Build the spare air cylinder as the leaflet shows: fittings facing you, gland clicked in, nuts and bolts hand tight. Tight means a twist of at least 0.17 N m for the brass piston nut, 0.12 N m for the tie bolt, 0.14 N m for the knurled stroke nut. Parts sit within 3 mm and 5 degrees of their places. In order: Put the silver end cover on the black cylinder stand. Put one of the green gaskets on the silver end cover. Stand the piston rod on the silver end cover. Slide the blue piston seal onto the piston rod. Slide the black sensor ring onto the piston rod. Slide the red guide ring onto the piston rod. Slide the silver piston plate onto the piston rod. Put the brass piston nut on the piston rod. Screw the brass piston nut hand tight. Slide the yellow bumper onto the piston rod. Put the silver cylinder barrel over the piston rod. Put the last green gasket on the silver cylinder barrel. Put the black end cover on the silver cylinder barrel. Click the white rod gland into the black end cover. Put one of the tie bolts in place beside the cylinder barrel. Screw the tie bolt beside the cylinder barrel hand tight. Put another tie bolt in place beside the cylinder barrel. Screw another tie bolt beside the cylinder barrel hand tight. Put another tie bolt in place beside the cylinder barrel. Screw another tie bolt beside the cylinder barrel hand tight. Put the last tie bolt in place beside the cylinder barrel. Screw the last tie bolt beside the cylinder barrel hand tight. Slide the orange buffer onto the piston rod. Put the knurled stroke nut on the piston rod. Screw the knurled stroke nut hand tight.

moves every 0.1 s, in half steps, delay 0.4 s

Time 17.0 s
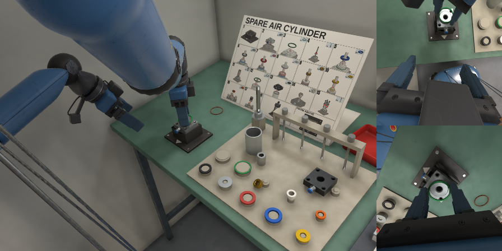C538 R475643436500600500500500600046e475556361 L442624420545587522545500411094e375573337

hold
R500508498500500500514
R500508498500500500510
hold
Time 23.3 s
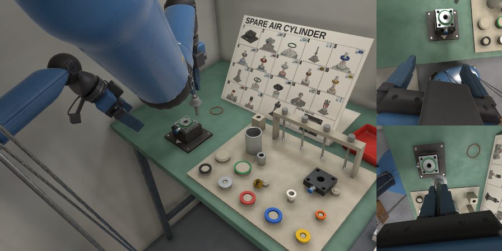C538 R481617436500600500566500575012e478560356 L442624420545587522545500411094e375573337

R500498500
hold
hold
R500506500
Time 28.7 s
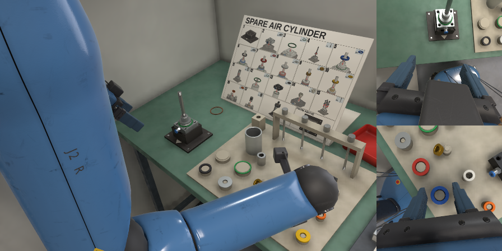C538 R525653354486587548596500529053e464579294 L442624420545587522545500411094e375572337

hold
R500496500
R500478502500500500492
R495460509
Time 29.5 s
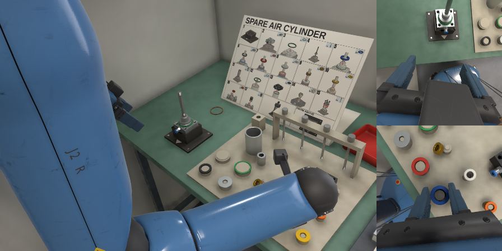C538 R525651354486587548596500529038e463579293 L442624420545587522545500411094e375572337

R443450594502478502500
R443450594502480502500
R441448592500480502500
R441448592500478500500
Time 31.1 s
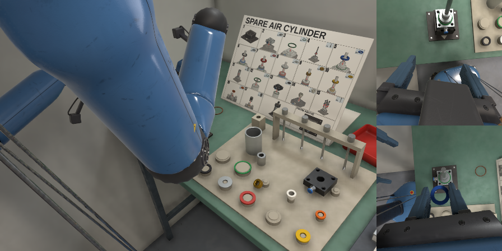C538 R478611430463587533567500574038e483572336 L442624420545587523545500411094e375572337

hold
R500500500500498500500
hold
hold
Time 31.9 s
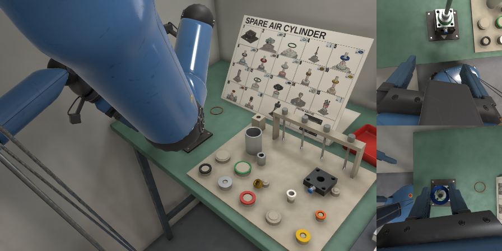C538 R473612438462587532564500577038e483570341 L442624420545587522545500411094e375572337

R500568498
R500568498
R500556500
R502544500
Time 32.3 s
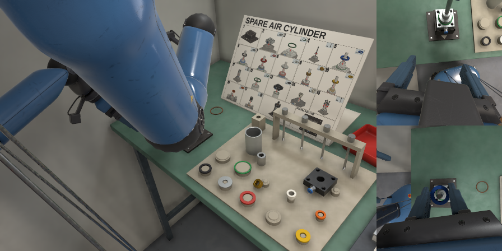C538 R473621438461587532564500577038e483570340 L442624420545587522545500411094e375573337

R500532500
R500524498
R500520500
R500518500
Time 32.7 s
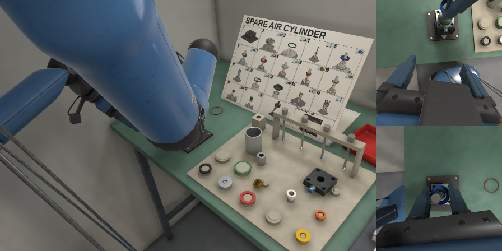C538 R473635438461587532564500577038e483570342 L442624420545587522545500411094e375572337

R500510500
hold
hold
R500502500500500500514
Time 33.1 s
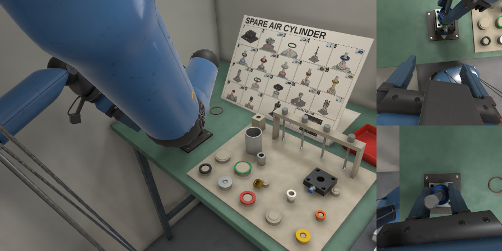C538 R473640438461586532564500577038e483569343 L442624420545587522545500411094e375572337

R500502500500500500510
hold
hold
hold
hold
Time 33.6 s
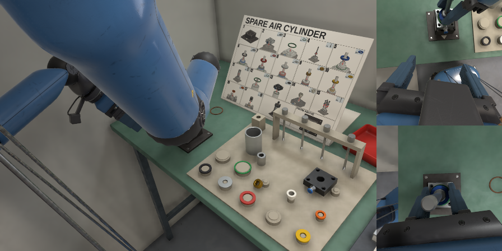C538 R473641438461586532564500577038e483569343 L442624420545587522545500411094e375572337

R500488498
R500470498
R500446500
R500422502
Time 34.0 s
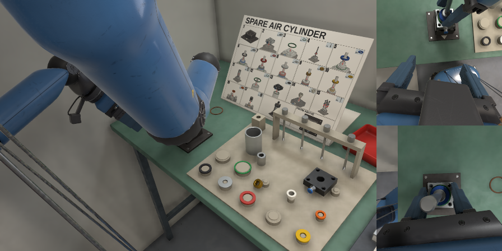C538 R473641438461586532564500577048e483569343 L442624420545587522545500411094e375573337

R500404500
R500394498
R504418483498502500505
R512470459498504500500
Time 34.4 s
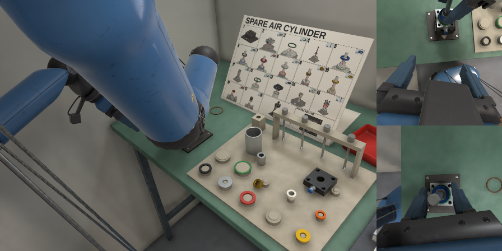C538 R473632438462586533564500577048e483570340 L442624420545587522545500411094e375573337

R520522436500508500500
R525554423500514500500
R526568419500518502497
R524572419500518502500
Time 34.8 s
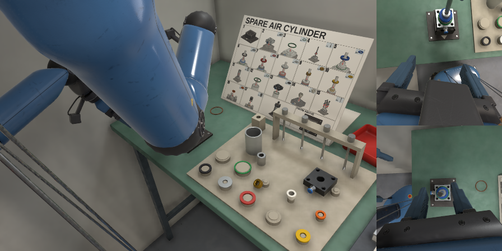C538 R474614436462587533565500576048e483571339 L442624420545587522545500411094e375572337

R526572419500518500500
R526572421500518498507
R525570423500516500500
R521564430500514500500
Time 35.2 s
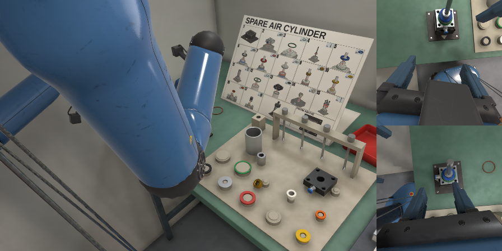C538 R479626418465586537573500568053e480578317 L442624420545587522545500411094e375573337

R517556448500512500500
R509546473500508500500
R503530490498504498500
R500512498498502498500
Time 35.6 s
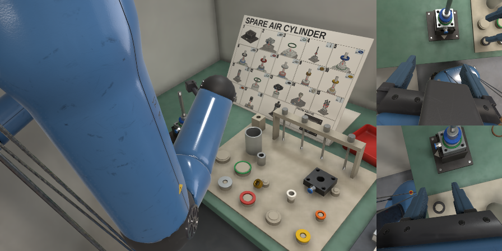C538 R484639403470586540580500559050e477580304 L442624420545587522545500411094e375573337

hold
hold
hold
hold
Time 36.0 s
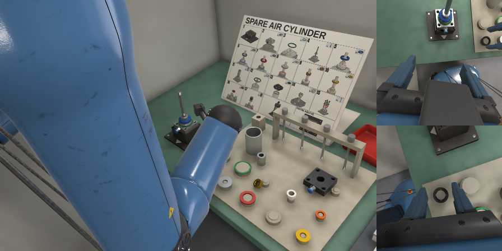C538 R486650396473587542584500554050e475580298 L442624420545587522545500411094e375572337

R500508500
R500516500
R500520500
R500516500502500500500
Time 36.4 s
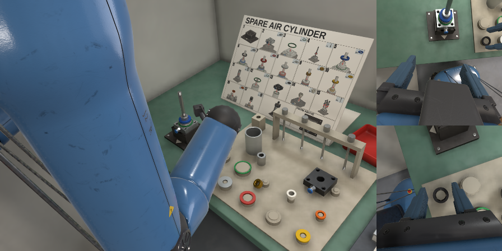C538 R486650396473587542584500554050e475580298 L442624420545587522545500411094e375572337

R500508500
hold
R500500500
R500500500500500500480
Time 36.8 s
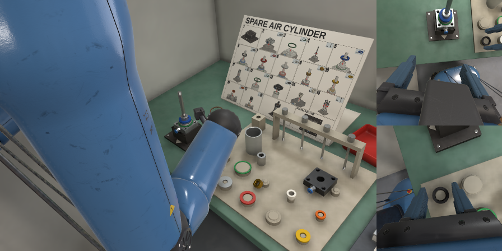C538 R486653396473587542584500554050e476580299 L442624420545587522545500411094e375572337

hold
hold
hold
hold
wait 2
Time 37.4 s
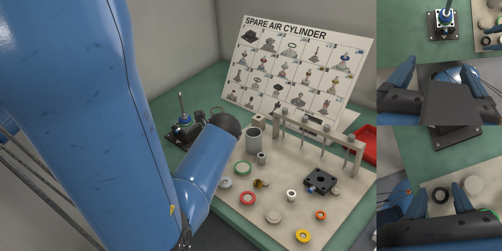C538 R486654396473586543584500554050e476580299 L442624420545587522545500411094e375572337

hold
R498490504500500500493
R497474510500498500504
R492454525500496500500
R486436540500492500500
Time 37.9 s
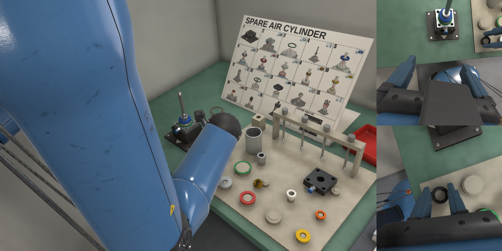C538 R486654396473586543584500554034e476580299 L442624420545587522545500411094e375573337

R481422552500486500500
R480414560500484500500
R480412562498482502500
R480412562498482502500
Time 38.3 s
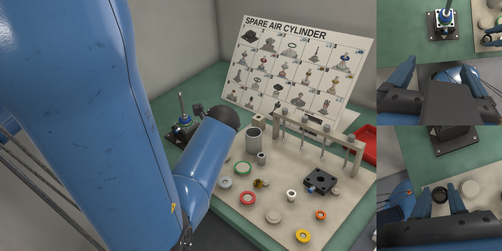C538 R485646400472586542583500556034e477580302 L442624420545587522545500411094e375572337

R478412564500482500500
R476416567500482500500
R475434573500484500500
R476464579500488500500
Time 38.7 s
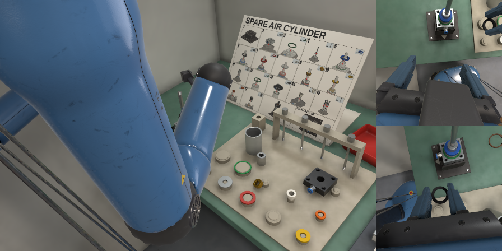C538 R481628413467587538576500565034e480579315 L442624420545587522545500411094e375572337

R477488571500490502500
R485502552
R493506529502498500500
R497504510
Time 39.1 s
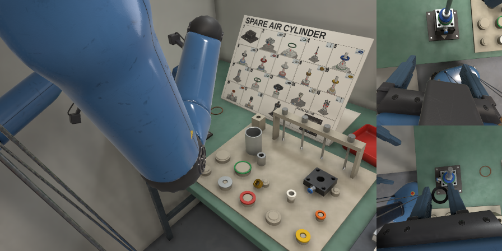C538 R476612428463587533567500574034e482573334 L442624420545587523545500411094e375572337

hold
hold
hold
R500520500
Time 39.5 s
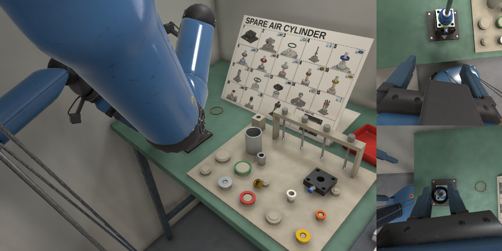C538 R473612438461586532564500577034e483570341 L442624420545587522545500411094e375572337

R500542500
R502560498
R502570498
R502574498500500498500
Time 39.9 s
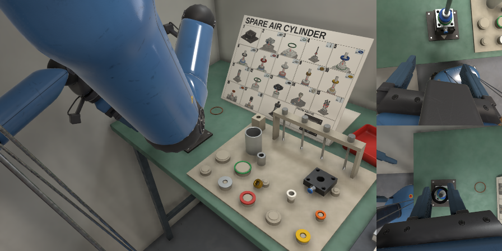C538 R473613438461586533564500577034e483570340 L442624420545587522545500411094e375572337

R500568498
R500554498
R500538498
R500526500
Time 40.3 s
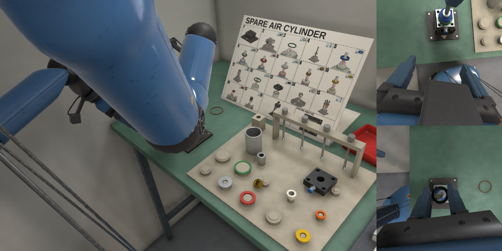C538 R473627438461586532564500577034e483570340 L442624420545587522545500411094e375573337

R500518500
R500510500
hold
hold
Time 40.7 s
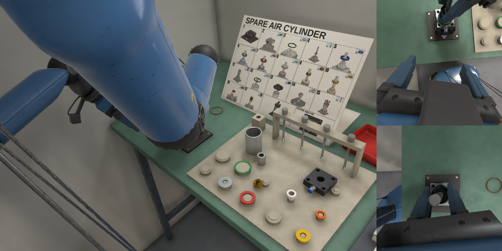C538 R473637438462587532564500577034e483569342 L442624420545587522545500411094e375572337

R500502500500500500514
R500502500500500500511
hold
hold
hold
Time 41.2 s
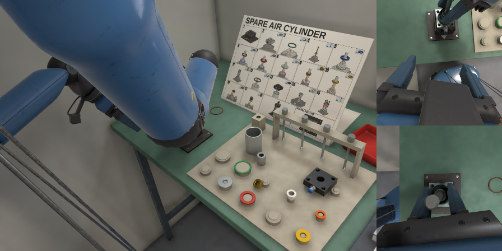C538 R473639437462587532564500577034e483569342 L442624420545587522545500411094e375572337

hold
R504492496
R509484485500502500500
R520488462498508500508
R538498432500518500500
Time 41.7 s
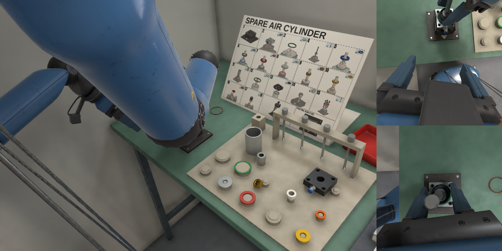C538 R473640437462587532564500577045e483569342 L442624420545587522545500411094e375573337

R550506411500526500500
R557508400500530500500
R559508400500532500500
R558510398500532500500
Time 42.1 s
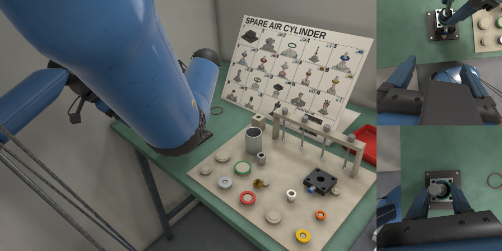C538 R477638432463587533567500574045e483574332 L442624420545587522545500411094e375573337

R558510398500532500500
R559510400500532500500
R559512400500532500500
R558516398498532500500
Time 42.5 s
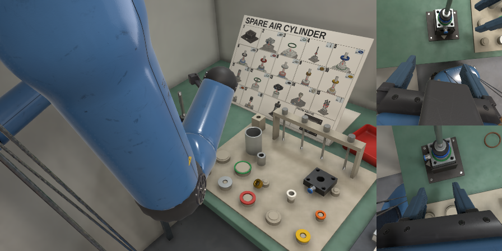C538 R487639413471587540580500559053e480579314 L442624420545587522545500411094e375573337

R555524402498528500500
R550534413500524498500
R541534430500518498500
R527530451498510500500
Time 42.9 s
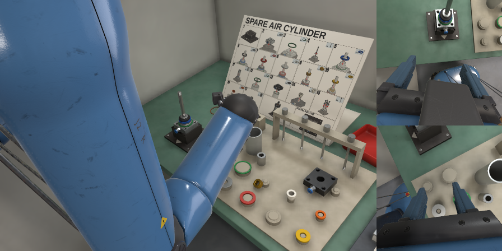C538 R501641388482586547593500536053e470580291 L442624420545587522545500411094e375573337

R515520472498506500500
R507508489
R502502498
hold
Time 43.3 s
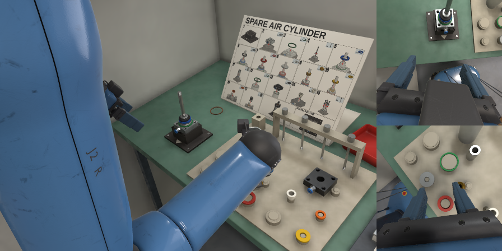C538 R511648370489586549598500521053e463578286 L442624420545587522545500411094e375572337

hold
R500510500502500498500
R502518500
R500520500
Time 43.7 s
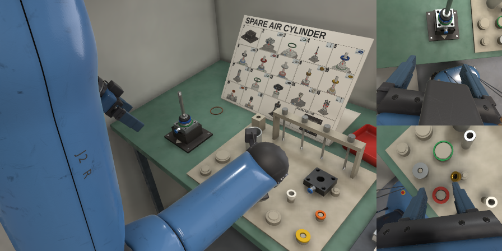C538 R512649368490587549598500519053e462578286 L442624420545587522545500411094e375572337

R500516500500500500480
R500510500
hold
hold
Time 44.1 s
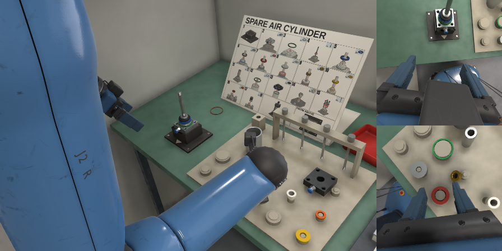C538 R512653368491587549598500519053e462578286 L442624420545587522545500411094e375572337

hold
hold
R500496500
R500480500500500500492
